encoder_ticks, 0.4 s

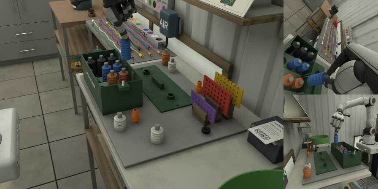R joints -8 1 104 28 57 -114, 608 198 265, 36 -1 -93, 20 98 7, 2, tips 22 47 177, 23 78 179, 9 64 89, -15 61 80, -31 59 72. Torso joints 458. Base. Camera 321 -763 612, 30 80 -52, 94 -35 0
1954,2063,3235,2367,2699,753,2,22,47,177,23,78,179,9,64,89,-15,61,80,-31,59,72,458,0,0,2048

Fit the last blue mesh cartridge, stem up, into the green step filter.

1901,1988,3320,2368,2771,657,0,23,60,173,25,65,173,9,64,89,-15,61,79,-30,59,72,458,0,0,2048
